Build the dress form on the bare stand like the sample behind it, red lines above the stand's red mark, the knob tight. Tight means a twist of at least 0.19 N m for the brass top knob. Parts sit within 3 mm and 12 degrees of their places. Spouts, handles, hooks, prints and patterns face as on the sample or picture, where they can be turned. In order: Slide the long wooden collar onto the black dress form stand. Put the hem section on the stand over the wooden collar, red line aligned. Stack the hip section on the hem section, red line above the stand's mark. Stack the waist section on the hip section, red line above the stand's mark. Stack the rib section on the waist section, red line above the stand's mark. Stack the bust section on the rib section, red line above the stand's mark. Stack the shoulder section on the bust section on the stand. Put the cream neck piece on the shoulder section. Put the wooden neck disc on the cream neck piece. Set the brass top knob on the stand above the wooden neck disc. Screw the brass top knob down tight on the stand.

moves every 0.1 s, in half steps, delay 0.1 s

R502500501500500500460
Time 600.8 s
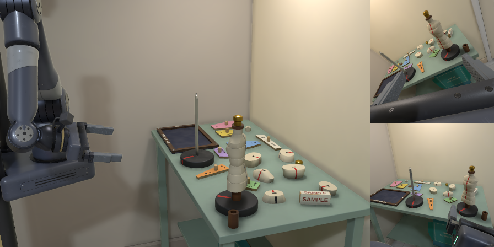C518 R455599498588525540532528410110e398509512

R513504500493500499460
R531510497483498496460
R555520496473498495460
R576530496468500497460
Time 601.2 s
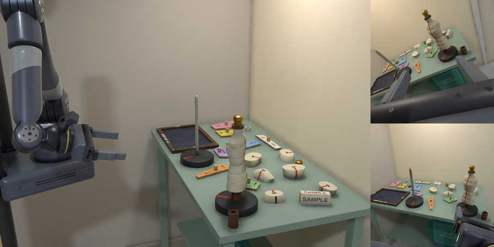C518 R462601497589527537534517407080e402510511

R591538497469502503500
R596544497477506509500
R598546498482508516500
R598550498488510521500
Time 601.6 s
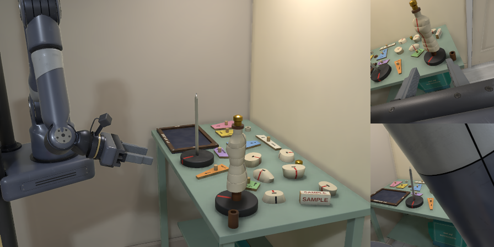C518 R482610497587539529531502405049e414512512

R595550498491512524500
R597552499491514526500
R594552503493516528500
R592552501494520526500
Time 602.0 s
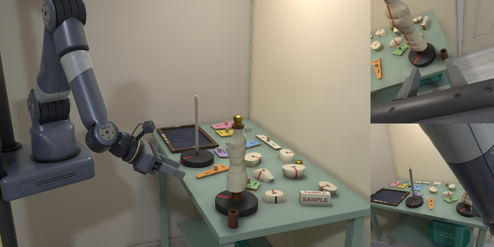C518 R503621497581556518522500402049e428515516

R592556501495522525500
R593556504496522523500
R589556506497522519500
R583558504499524514500
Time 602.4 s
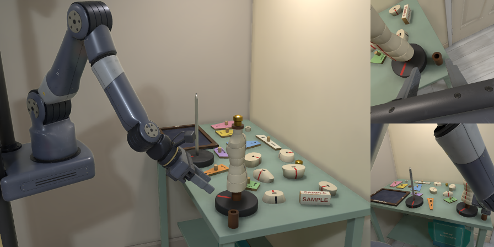C518 R522633497572569505507500400049e443522521

R561552501498518512500
R537544502499510507500
R517530501500506503500
hold
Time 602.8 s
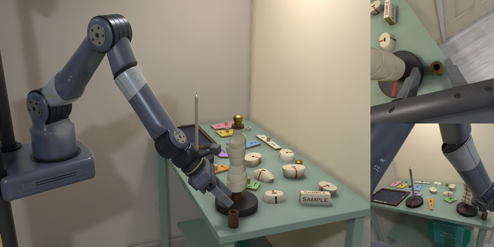C518 R532643498568574498498500400049e452530522

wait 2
R500498500
hold
R500504500
R503522497499500502500
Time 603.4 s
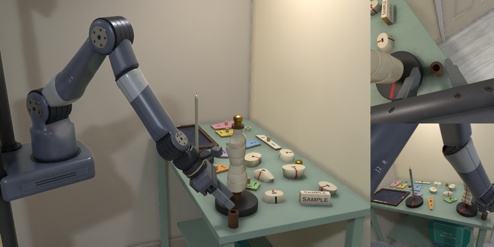C518 R532644498568573498497500400049e453530522

R505540494
R510552498
R513552497
R513544500
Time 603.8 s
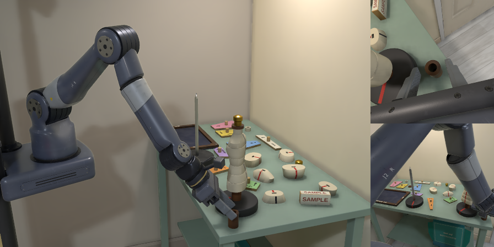C518 R534654497567574498497499400049e458538519

R510532500500500500500
R504516501
hold
hold
